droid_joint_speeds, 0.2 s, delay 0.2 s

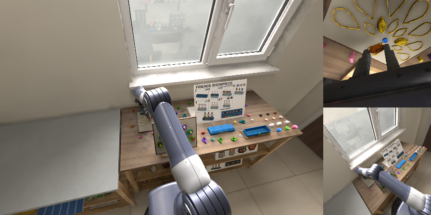R joints -16 72 42 -13 79 -39, 632 111 72, -16 -27 -95, 85 -52 0, 30. Torso joints 497. Base. Camera 22 140 785, 69 -12 -71, -17 -98 0

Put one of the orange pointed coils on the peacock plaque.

[0.06, 0.16, -0.20, -0.08, -0.03, -0.35, 0.78, 0.000, 0.000, 0.000, 0.00]
